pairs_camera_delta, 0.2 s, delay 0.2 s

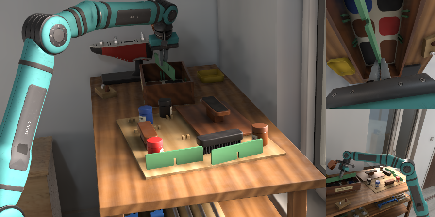R 0 -187 2190, -1 80 60, -97 14 -21, 5. Base. Camera 1472, -7 -94 -33

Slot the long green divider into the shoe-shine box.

position x=+3 y=+20 z=+6 rotation rx=+0.4 ry=+7.0 rz=+2.5 grip=-5 | base forward=+0 left=+0 turn_left=+0.0
